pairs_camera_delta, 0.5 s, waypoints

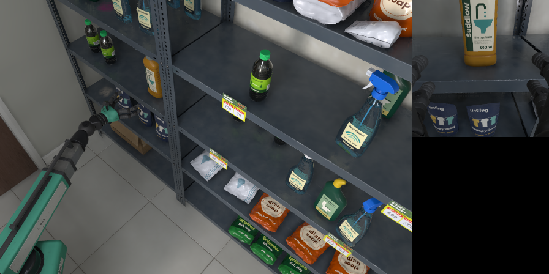R -382 -173 1656, 66 -55 51, 75 52 -40, 120, tips 19 -68 146, 18 68 147, -18 68 147, -18 -68 147. Camera 1275, 1 -62 -79

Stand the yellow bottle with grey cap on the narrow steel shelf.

done
